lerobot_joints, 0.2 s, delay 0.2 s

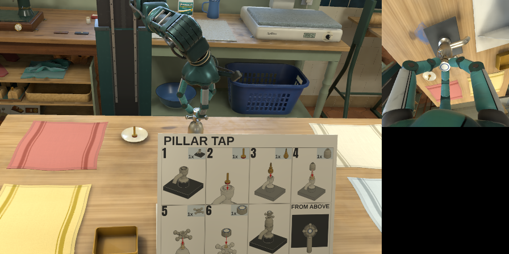R joints -12 51 46 39 -111 77, 580 177 217, 0 0 -100, 58 -81 0, 19, tips 0 -19 151, 14 8 151, -15 9 151. Torso joints 818. Base. Camera 1394 -32 716, -81 19 -55, 19 98 7
{"j1.pos": -12.5, "j2.pos": 51.4, "j3.pos": 46.4, "j4.pos": 39.1, "j5.pos": -110.7, "j6.pos": 77.1, "grip.pos": 13, "thumb_x.pos": 0.0, "thumb_y.pos": -19.4, "thumb_z.pos": 150.7, "index_x.pos": 14.2, "index_y.pos": 8.2, "index_z.pos": 151.1, "middle_x.pos": -14.9, "middle_y.pos": 8.6, "middle_z.pos": 151.1, "t1.pos": 818.2, "forward.pos": 0.0, "left.pos": 0.0, "turn_left.pos": 0.0}

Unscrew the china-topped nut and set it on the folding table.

{"j1.pos": -12.6, "j2.pos": 51.9, "j3.pos": 45.6, "j4.pos": 38.9, "j5.pos": -111.4, "j6.pos": 75.9, "grip.pos": 3, "thumb_x.pos": 0.0, "thumb_y.pos": -11.5, "thumb_z.pos": 146.7, "index_x.pos": 2.2, "index_y.pos": 1.2, "index_z.pos": 144.1, "middle_x.pos": -2.8, "middle_y.pos": 1.6, "middle_z.pos": 144.1, "t1.pos": 818.2, "forward.pos": -0.1, "left.pos": 0.0, "turn_left.pos": 0.0}
